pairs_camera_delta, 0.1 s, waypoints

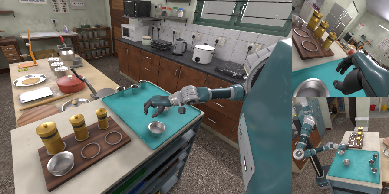R 22 88 715, -42 70 58, -87 -48 -4, 22, tips 15 28 124, 24 65 125, 6 65 126, -10 40 66, -22 39 60. Base. Camera 559, 5 -83 -56

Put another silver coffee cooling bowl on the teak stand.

position x=+41 y=-16 z=+29 rotation rx=-0.2 ry=+4.3 rz=+2.6 grip=+1 thumb thumb_x=+0 thumb_y=+0 thumb_z=+0 index index_x=+0 index_y=+0 index_z=+0 middle middle_x=+0 middle_y=+0 middle_z=+0 ring ring_x=+0 ring_y=+0 ring_z=+0 little little_x=+1 little_y=+1 little_z=-1 | base forward=+0 left=+0 turn_left=+0.0
